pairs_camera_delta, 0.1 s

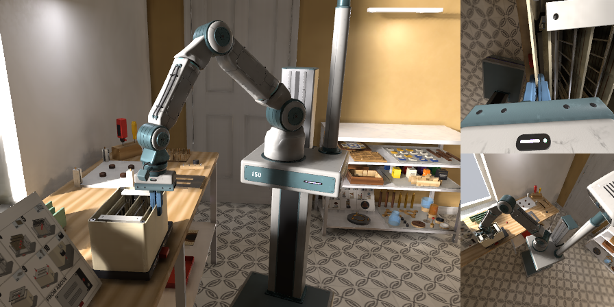R -215 168 1061, -1 96 29, -100 -3 6, 3. Base. Camera 623, 1 -96 -29

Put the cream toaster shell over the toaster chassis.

position x=-1 y=+0 z=+1 grip=+14
